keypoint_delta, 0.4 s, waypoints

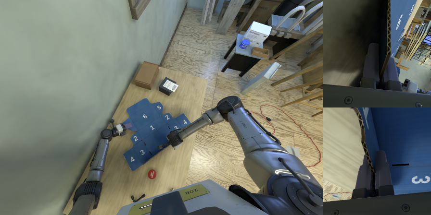R 82 817 47, 3 100 -6, -57 6 82, 2. L -252 842 175, 73 47 50, 38 -89 26, 2. Base. Camera 875, 0 93 36, 100 0 0

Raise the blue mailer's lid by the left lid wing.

R492509517516494481521498473 L509467472496480517496472529 B500500500
